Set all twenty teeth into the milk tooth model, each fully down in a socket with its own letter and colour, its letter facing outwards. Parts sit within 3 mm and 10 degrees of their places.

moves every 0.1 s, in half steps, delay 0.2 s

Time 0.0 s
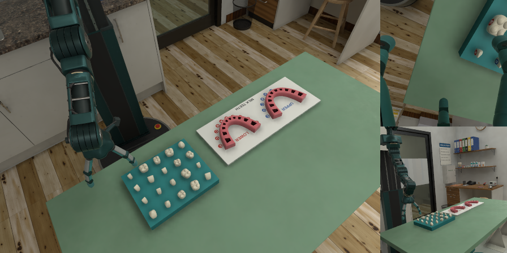C552 R417670353500600500549500413148t500416653i573542653m427542653e409589397

hold
R502494494499506502500t500506500i495497500m505497500
R505484487497516501500t500512500i490494500m510494500
R508474471490532503500t500511500i490494500m510494500
R509468457483550505500t500508500i491495500m509495500
R510462448480568503500t500506500i491495500m509495500
R510464450480582503500t500505500i491495500m509495500
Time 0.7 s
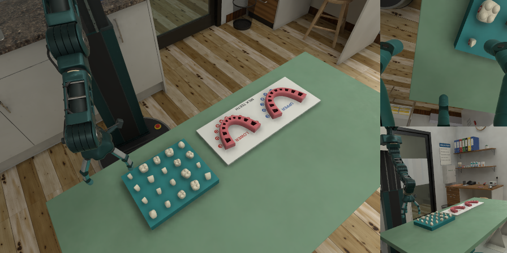C552 R418667348497600495534496406127t500428653i562536653m438536653e409585394

R508464460482586502500t500506500i491495500m509495500
R505464474487586500500t500507500i491495500m509495500
R500468487495584496500t500508500i490494500m510494500
R499468497498582493500t500508500i490494500m510494500
R497468508503578492500t500508500i490494500m510494500
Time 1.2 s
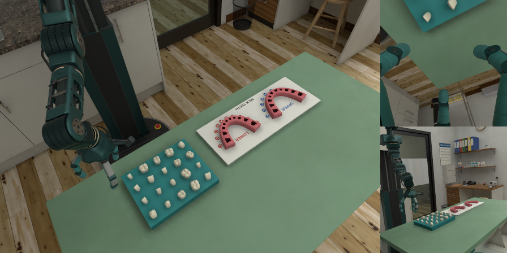C552 R420658338488598485469482407102t500437653i550529653m450529653e407584393

R494468517505574491500t500508500i490494500m510494500
R493466525508570490500t500508500i489494500m511494500
R495468532509568486500t500510500i489494500m511494500
R495468530507560486500t500512500i489493500m511493500
R494468521505548487500t500512500i489493500m511493500
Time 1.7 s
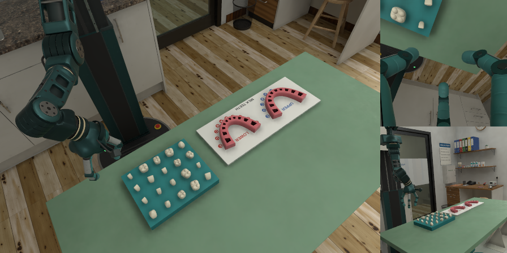C552 R419648342489599498412490454066t500451653i533519653m467519653e401594399

R496474511500534489500t500513499i494497499m506497499
R498484506496522492500t500513499i494497499m506497499
R499492502495510496500t500513500
Rt500501500i496498499m504498499
Rt500503498i492495497m508495497
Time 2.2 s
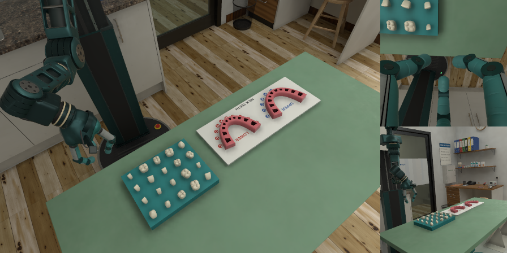C552 R419642346499600501401500486036t500470652i521512652m479512652e396602406

Rt500502500i501500500m499500500
Rt500505499i498499499m502499499
Rt500507498i496498498m504498498 B500500502
Rt500502500i502501501m498501501 B500500509
Ri500500501m500500501 B500500520
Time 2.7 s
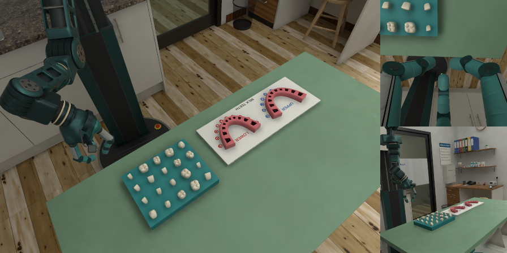C552 R419641346500600500401500487023t500478651i516509651m484509651e395603406

R502500501t500498502i504502502m496502502 B500500531
R504500501 B500500541
B500500550
B500500558
R502500501 B500500565
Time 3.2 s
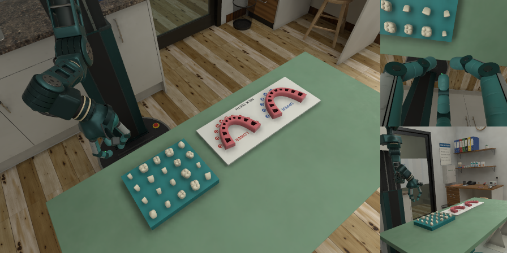C552 R430641349500600500402500479024t500479652i517510652m483510652e402603408

B500500572
R502498501 B500500576
B500500579
B500500581
B500500583
